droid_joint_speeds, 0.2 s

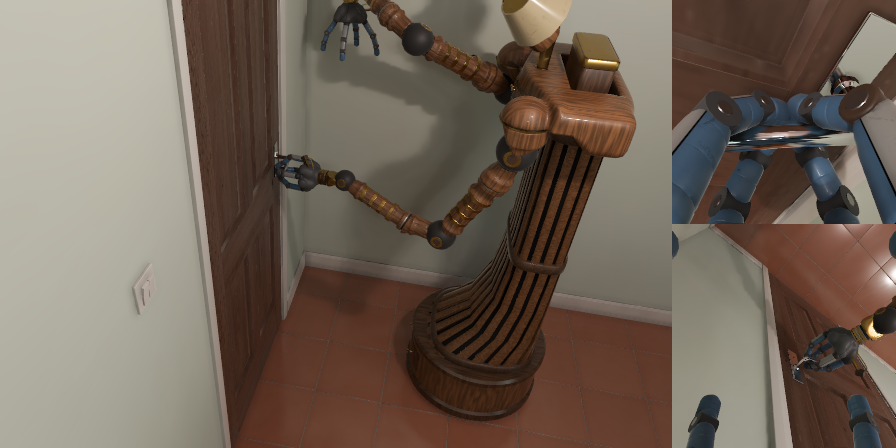R joints -31 116 81 74 68 111 46, 719 -321 1379, -6 9 -99, 9 99 9, 195, tips 0 -110 179, 109 0 179, 0 109 179, -109 0 179. L joints -16 19 -1 90 -13 -27 171, 921 18 985, 97 -19 -12, 4 -38 92, 7, tips 0 17 177, 9 3 175, 1 -10 174, -7 3 174. Torso joints 356. Camera 373 1923 2239, 13 -78 -61, -98 -19 5

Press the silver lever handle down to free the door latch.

[0.00, 0.00, 0.00, 0.00, 0.00, 0.00, 0.01, 0.00, 0.000, 0.000, 0.000, 0.000, 0.000, 0.000, 0.000, 0.000, 0.000, 0.000, 0.000, 0.000, -0.78, 0.03, 0.98, -0.18, 0.29, 0.34, -0.01, 1.00, 0.000, 0.000, 0.000, 0.000, 0.000, 0.000, 0.000, 0.005, -0.004, 0.000, 0.000, 0.000, 0.000]
